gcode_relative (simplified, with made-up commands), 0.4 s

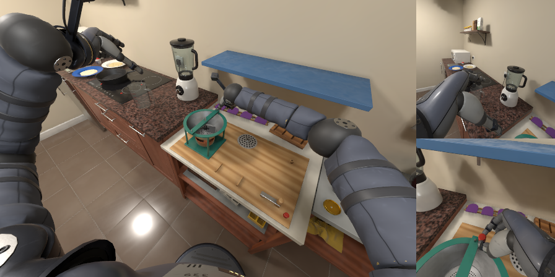R 746 52 1070, 25 46 -85, 88 -47 0, 4, tips 15 34 124, 15 62 125, 6 45 62, -11 43 56, -22 42 51. L 537 319 1350, 72 -28 -63, -59 -73 -34, 96, tips 15 12 123, 21 -106 124, 4 -106 125, -13 -107 122, -28 -104 102. Base. Camera 129 14 1483, 68 11 -73, 17 -99 0

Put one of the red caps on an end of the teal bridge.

T1 G91 G1 X1.7 Y3.0 Z-1.4 A0.3 B0.0 C-0.1 S0.0
